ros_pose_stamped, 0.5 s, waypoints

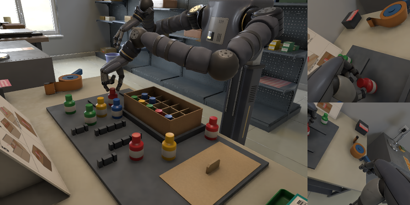R 472 -246 191, 0 0 -100, 100 0 0, 96, tips 15 -12 123, 21 106 124, 4 106 125, -13 107 122, -28 104 102. L 636 49 82, 0 0 -100, -96 27 0, 12, tips 15 -28 124, 15 -66 125, 7 -43 74, -10 -40 66, -21 -39 59. Base. Camera 824 847 386, -38 -83 -41, -91 41 3
right_pose: {position: {x: 0.4725, y: -0.2463, z: 0.1907}, orientation: {x: -0.707, y: -0.707, z: 0.000, w: 0.000}}
right_gripper: {position: 0.0960}
right_thumb: {thumb_x: 0.0149, thumb_y: -0.0120, thumb_z: 0.1231}
right_index: {index_x: 0.0211, index_y: 0.1056, index_z: 0.1242}
right_middle: {middle_x: 0.0039, middle_y: 0.1063, middle_z: 0.1253}
right_ring: {ring_x: -0.0125, ring_y: 0.1067, ring_z: 0.1216}
right_little: {little_x: -0.0281, little_y: 0.1044, little_z: 0.1022}
left_pose: {position: {x: 0.6359, y: 0.0488, z: 0.0824}, orientation: {x: -0.603, y: 0.797, z: 0.001, w: 0.001}}
left_gripper: {position: 0.0119}
left_thumb: {thumb_x: 0.0148, thumb_y: -0.0276, thumb_z: 0.1238}
left_index: {index_x: 0.0153, index_y: -0.0658, index_z: 0.1254}
left_middle: {middle_x: 0.0067, middle_y: -0.0431, middle_z: 0.0740}
left_ring: {ring_x: -0.0102, ring_y: -0.0402, ring_z: 0.0656}
left_little: {little_x: -0.0214, little_y: -0.0391, little_z: 0.0591}
base: {forward: 0.0000, left: 0.0000, turn_left: 0.000}

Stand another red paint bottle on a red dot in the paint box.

right_pose: {position: {x: 0.4724, y: -0.2463, z: 0.1908}, orientation: {x: -0.707, y: -0.707, z: 0.000, w: 0.000}}
left_pose: {position: {x: 0.6365, y: 0.0487, z: 0.0967}, orientation: {x: -0.603, y: 0.797, z: 0.000, w: 0.002}}
left_gripper: {position: 0.0000}
left_thumb: {thumb_x: 0.0158, thumb_y: -0.0364, thumb_z: 0.1224}
left_index: {index_x: 0.0166, index_y: -0.0545, index_z: 0.1230}
left_middle: {middle_x: 0.0067, middle_y: -0.0432, middle_z: 0.0715}
left_ring: {ring_x: -0.0103, ring_y: -0.0403, ring_z: 0.0633}
left_little: {little_x: -0.0205, little_y: -0.0391, little_z: 0.0573}
base: {forward: -0.0001, left: 0.0000, turn_left: 0.000}
